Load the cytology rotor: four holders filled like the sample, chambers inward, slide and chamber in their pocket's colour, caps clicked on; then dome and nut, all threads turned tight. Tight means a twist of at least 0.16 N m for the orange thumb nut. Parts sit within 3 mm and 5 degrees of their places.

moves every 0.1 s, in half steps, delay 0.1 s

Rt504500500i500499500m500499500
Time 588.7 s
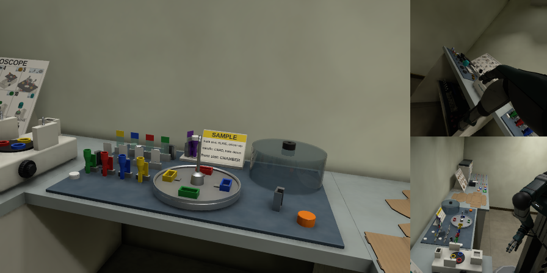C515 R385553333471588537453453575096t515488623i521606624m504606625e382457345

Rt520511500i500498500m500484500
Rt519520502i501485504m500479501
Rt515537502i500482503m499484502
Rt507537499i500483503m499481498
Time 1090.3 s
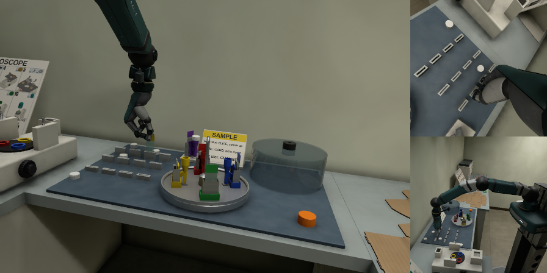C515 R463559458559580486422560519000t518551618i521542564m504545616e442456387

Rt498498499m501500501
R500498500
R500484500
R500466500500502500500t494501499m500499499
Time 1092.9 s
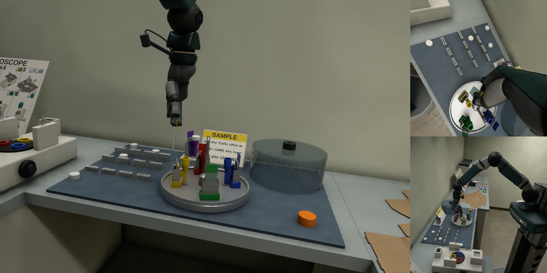C515 R484538417507580440490560579000t516546617i521542564m505545616e458418367

R502502479
R505502466503506498500
R508502460503508498500
R508506460503508498500
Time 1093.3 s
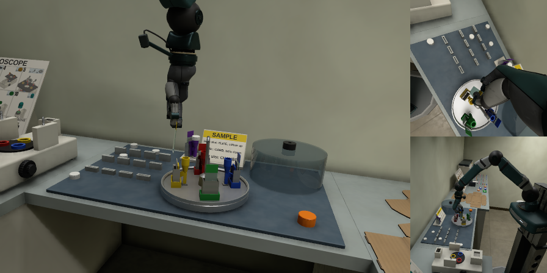C515 R484538413507581441492559580000t516546617i521542564m505545616e458415365

R505512466503506498500
R503516480
R501518492
R500518500
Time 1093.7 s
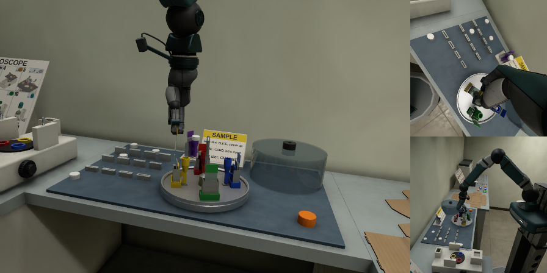C515 R485540406505582443497557582000t516546617i521542564m505545616e459413362

R500516500
R500514500
R500514500
R500514500
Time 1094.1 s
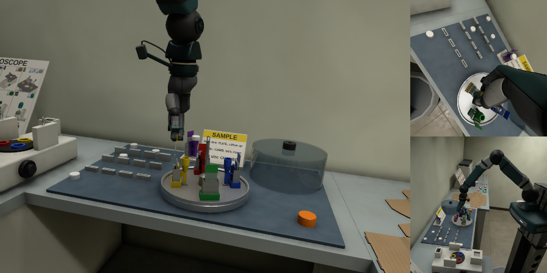C515 R485544406505582443497557582000t516546617i521542564m505545616e460415364

R500510500
R500504500
hold
hold
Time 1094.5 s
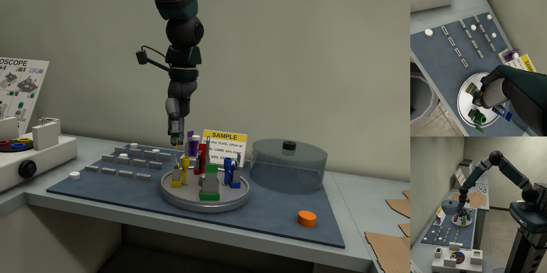C515 R485546406505582443497557582000t516546617i521542564m505545616e461416365

R498506501
R497514502
R497518502
R498518501
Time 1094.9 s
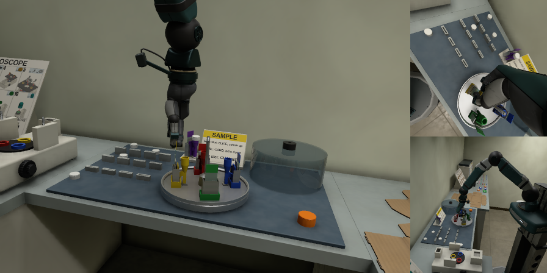C515 R485548406505582443497557582000t516546617i521542564m505545616e461417365

R498516501
R498514501
hold
hold
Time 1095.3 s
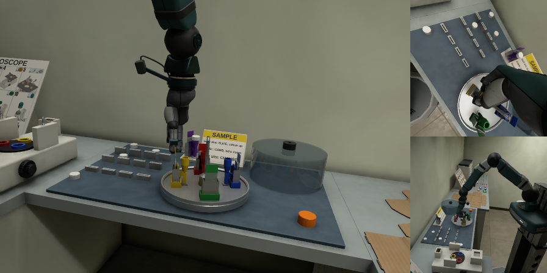C515 R485551406505582443497557582000t516546617i521542564m505545616e462420367

hold
R500506500
R500512500
R498512501
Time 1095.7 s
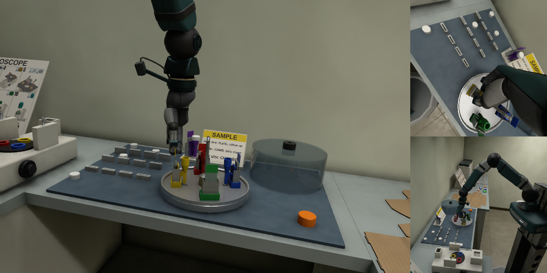C515 R485552406505582443497557582000t516546617i521542564m505545616e462420367

R498510501
hold
hold
hold
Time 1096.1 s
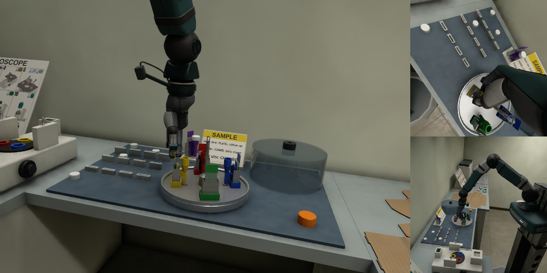C515 R485554406505582443497557582000t516546617i521542564m505545616e462422368

Rt502485505m500499500
Rt511482505
Rm500499501
Rt513488502m500501501
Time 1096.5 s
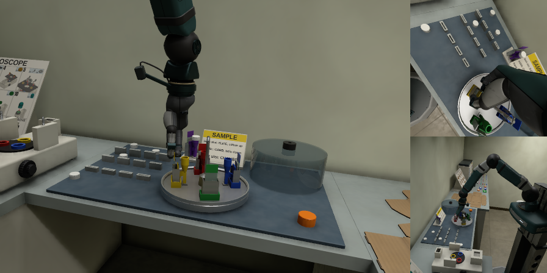C515 R485554406505582443497557582000t522534621i521542564m505544616e462422368

Rt515494499
hold
Rt507498499
hold
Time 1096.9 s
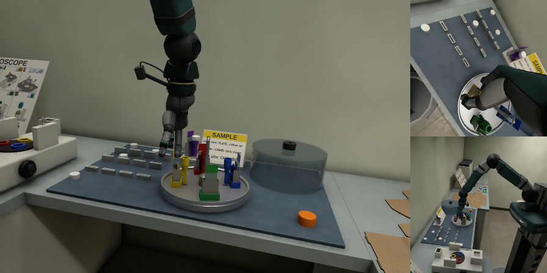C515 R484554406505582443497557582003t537526622i521542564m505545617e462422368

Rm500500499
Rt499500500
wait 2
R502486499
R502470499
R502456499
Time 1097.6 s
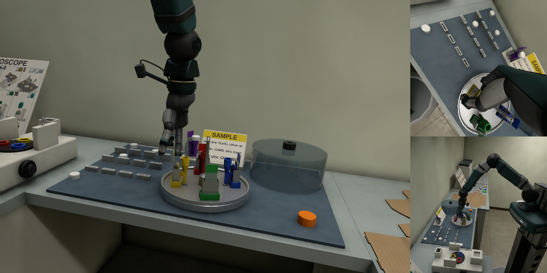C515 R485552406505582443497557582003t538525621i521542564m505545616e462421368

R500450500
R500452500
R500460500
R500476500
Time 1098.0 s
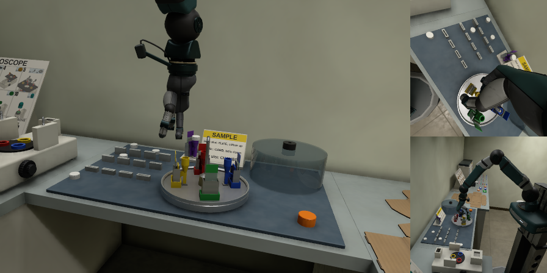C515 R485542406505582443497557582003t538525621i521542564m505545616e460415364

hold
hold
hold
Rt481481503i500496527m501494474
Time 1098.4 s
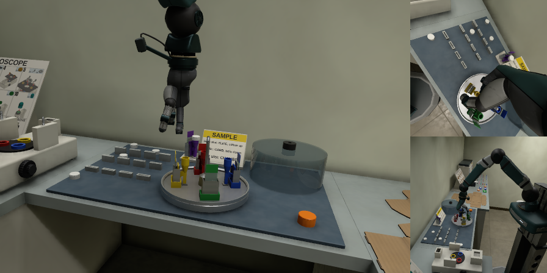C515 R485540406505582443497557582003t538525621i521542564m505545616e459413362

Rt480469503i499516554m501499459
Rt483469502i497550559
Rt492478499i496560537
Rt495489498i495551508
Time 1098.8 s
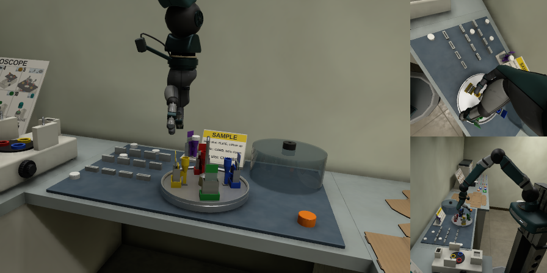C515 R485540406505582443497557582045t519496625i519568624m506543576e459413363

Rt497495499
Ri498511497
hold
hold
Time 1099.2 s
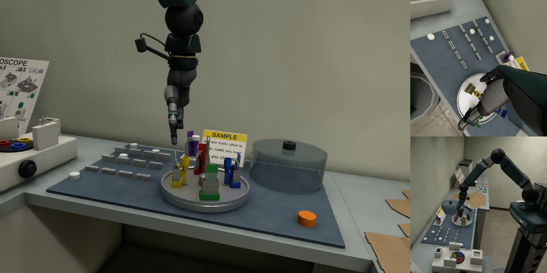C515 R485540406505582443497557582071t515488623i515605624m506544575e459413363

R481498504503502498500t500511501i500488502
R454498508508504497500t500516501i500488501
R427498511512506496500t500515501i500488501
R411498513516510496500t500512500
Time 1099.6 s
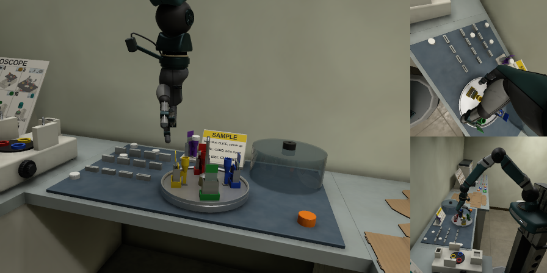C515 R479540408505584446499554584053t515500625i515593627m506544575e457411362

R402498514524512495500t500512500i500493499
R397498515528514497500t500513500i500490500
R397498515530514501500t500512500i500490500
R397500515532514504500t500510500i500489500
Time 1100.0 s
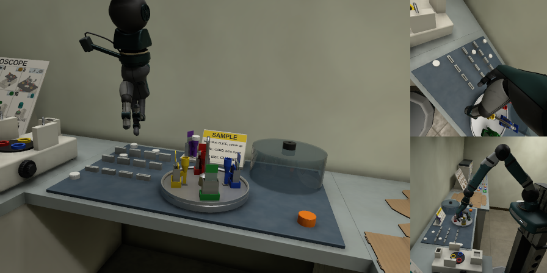C515 R458540411503592461508539592034t515514625i515584626m506544575e446405361

R397508515534514505500t500507500i500489500
R401522513531512509500t500501499i500495499m500500499
R409546511531510512500t501515496i502483496m500500497
R425566509528510512500t500503499i500494499m500500499
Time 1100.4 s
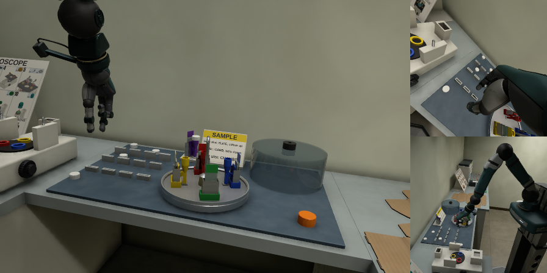C515 R437543415496599484516517597022t515522624i515573625m506543574e436403362

R447580506525508511500t501515497i502483497m500500498
R467586502520506508500t500499501i500501501m500500501
R484574499514504505500t500494502i499506502m500500502
R494554499507504503500i498510502
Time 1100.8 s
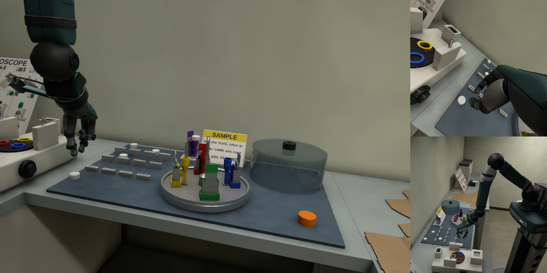C515 R427560416489599500520502598006t516532622i517562624m506543573e431417374

R498530501
R500510500
hold
hold
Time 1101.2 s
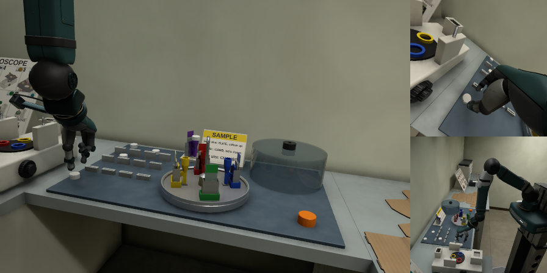C515 R427565416488599502522500598018t515523625i515570625m506543575e431425379

hold
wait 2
R493510500500498500500
R487522502
R490528503500498500500
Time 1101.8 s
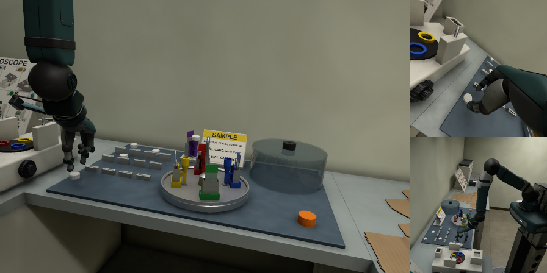C515 R426566416488599502521500598019t515523625i515570625m506543575e430426379

R494528502500498500500
R497522500
R499518498
hold
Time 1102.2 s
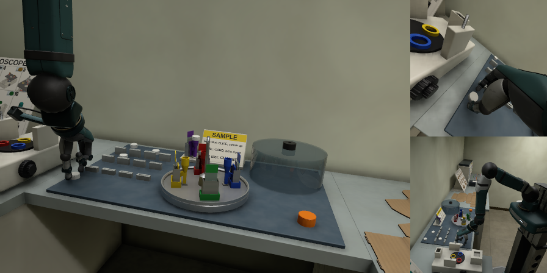C515 R425571417488599502520500598019t515523625i515570625m506543575e429431382

hold
hold
hold
Rt500506500i500495500
hold
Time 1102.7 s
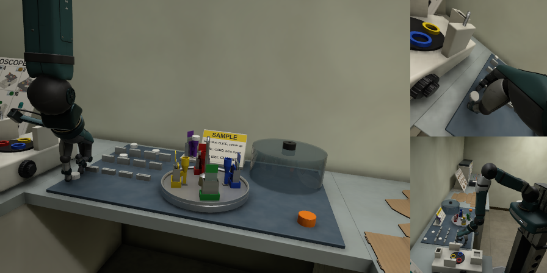C515 R425572417488599502520500598019t515523625i515570625m506543575e429432382

Rt500506500
Rt500506500i500495500
Rt499506499i500495500
Rt499507499i500495500
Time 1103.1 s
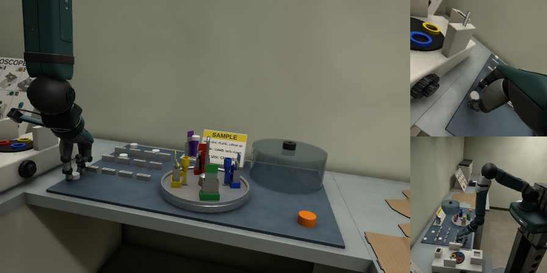C515 R425572416488599502520500598012t516527625i515564625m506543574e429432382

Rt500504499i500499500
Rt501507498i501495498m500500499
Rt501511497i501491497m500500497
Rt501512497i501489497
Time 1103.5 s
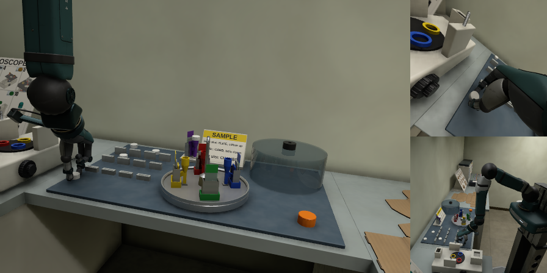C515 R425572417488599502520500598010t515529625i515563625m506543574e429432382

Rt501512497m500500497
Rm500500497
Rm500500497
Rm500500497
hold
R500492500m500500497
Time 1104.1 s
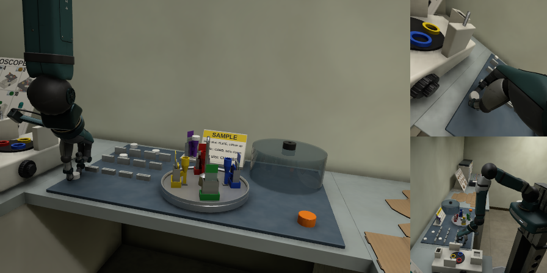C515 R425572417488599502520500598009t515529625i515562625m506544569e429432382

R501476502
R503454500501502502500
R509430499501506502500m500500497
R524416500500510503500
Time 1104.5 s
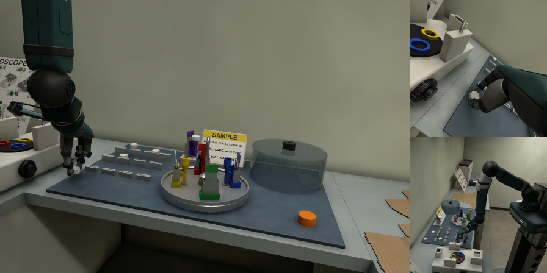C515 R425567417488599503520500598009t515529625i515562626m506544566e429427380

R546416502500514503500
R567430504500518500500i502490497m500501498
R587450504499520498500
R600470502499522498500
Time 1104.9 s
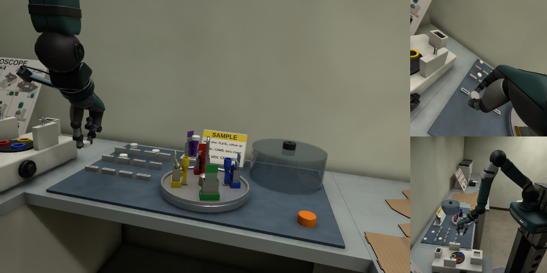C515 R432552417486599504528500596009t515529625i515562626m506544564e434412370

R606486503499524498500
R608496503499524498500
R610500502499524498500
R612500501502524499500
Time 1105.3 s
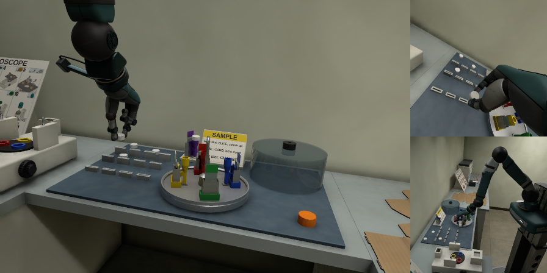C515 R452546418487599505544501590009t515529625i516562626m506545563e445409365

R611500504502522499500
R611500504500522500500
R612502501499520498500
R609504500499518498500
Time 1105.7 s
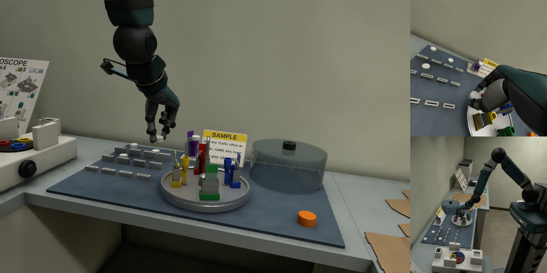C515 R478546419489599508560501580009t515529625i516562626m506545563e456411363

R603506500500516497500
R586510500500514497500
R564516500499510498500
R539516499
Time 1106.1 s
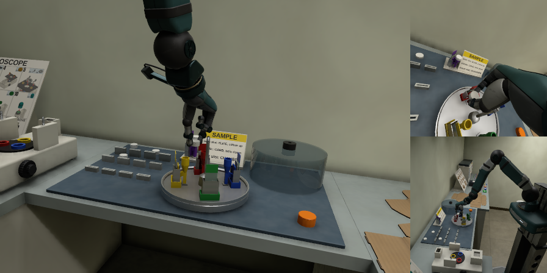C515 R498548420491599509569500572009t515529625i516562626m506545563e465416361

R518508497
hold
R502498499502500499500
R500500500
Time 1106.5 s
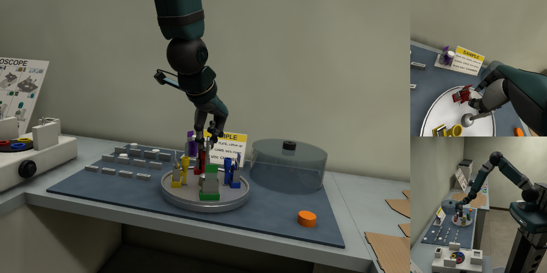C515 R504550420491599508571501571009t515529625i516562626m506545563e468418361

hold
Rt502511497
hold
hold
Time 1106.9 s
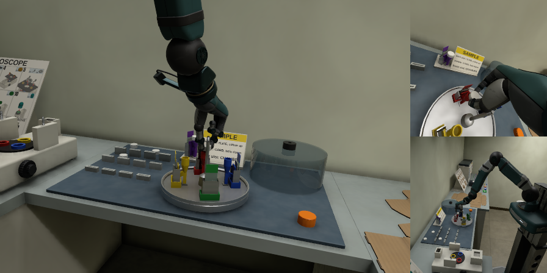C515 R504550420492599509571500571009t515529625i516562626m506545563e468418361

hold
hold
R496498505
R494498509
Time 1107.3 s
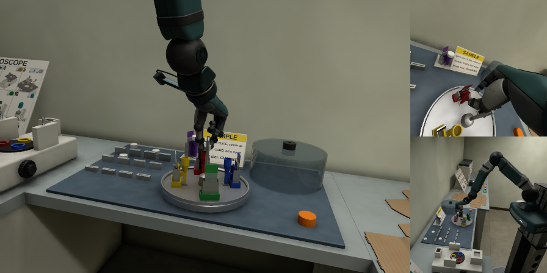C515 R503550420492599509571500571009t516530624i516563626m506545563e468418361

R496504508500498500500
R496508505
R500510503
R500510500
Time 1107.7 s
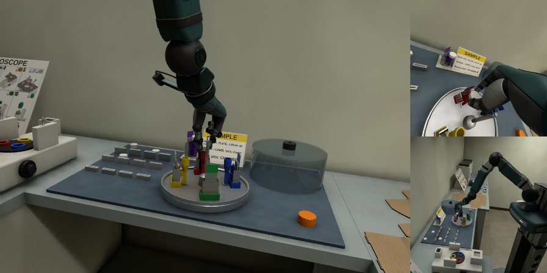C515 R503550421491599509570500571009t516530624i516563626m506545563e468419362

R500510500
R500510500
hold
hold
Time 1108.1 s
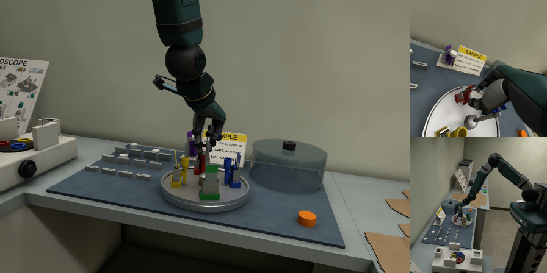C515 R503553421491599509570500571009t516530624i516563626m506545563e469421363

hold
hold
Rt501506499i501494498
Rt500501500i500499500
Rt500498500i500502500
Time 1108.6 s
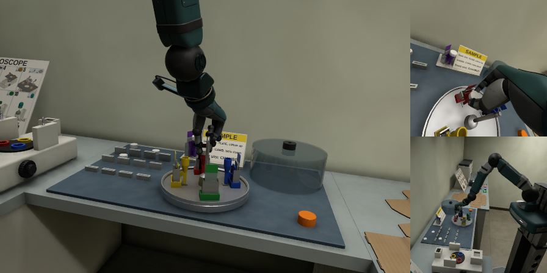C515 R503553421491599509570500571010t516529625i516563625m506545563e469421363

Rt500496500i500504500
Rt500493500i500508500m500500502
Rt499494500m500499506
Rt499497500i499504500
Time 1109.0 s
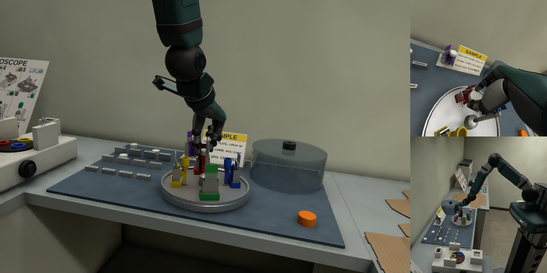C515 R503553421491599509570500571018t516524625i516569626m506545564e469421363

Rm500500506
Rm500500506
Rm500500505
Rm500499503
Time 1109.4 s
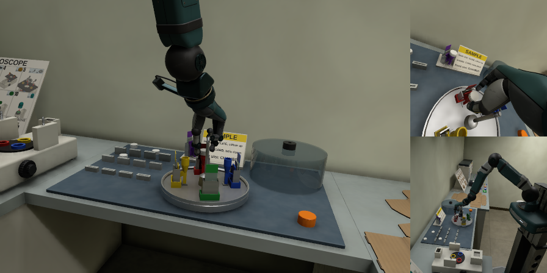C515 R503553421491599509570500571020t515522625i515571626m506544571e469421363

Rm500500502
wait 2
R500488500498500501500t500504499i500496499
R501478502494500505500t500511498i501489498m500500498
R505482506483502514500t500505499i500495499m499500500
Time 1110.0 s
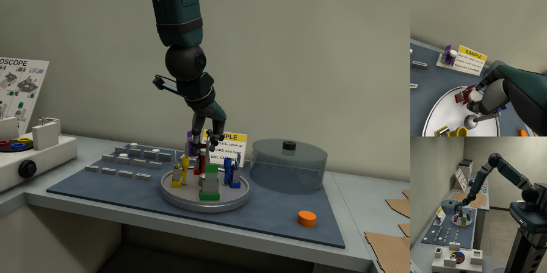C515 R503552421491599508570500571019t515523625i515571626m506544574e468420363

R510494510470506524500t501512497i502489497m500500498
R515502514462508532500t500497501i500503501m500500501
R516508516457508533500i499504501
R516510516457508533500m500500502
